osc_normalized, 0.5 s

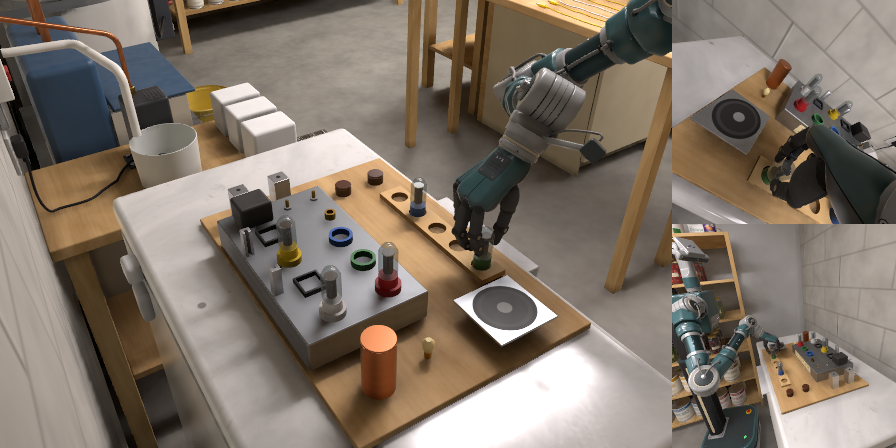R 423 -107 66, 1 1 -100, 99 17 1, 22, tips 15 27 125, 24 63 126, 6 64 126, -10 40 66, -21 39 60. Base. Camera 854 516 652, -25 -76 -60, -94 34 -4

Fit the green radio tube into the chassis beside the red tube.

[0.075, -0.013, 0.137, 0.000, 0.000, 0.000, 0.90, 0.006, 0.097, -0.032, -0.008, -0.037, -0.017, 0.001, -0.035, -0.021, 0.001, 0.002, -0.027, 0.006, 0.002, -0.024, 0.000, 0.000, 0.000]
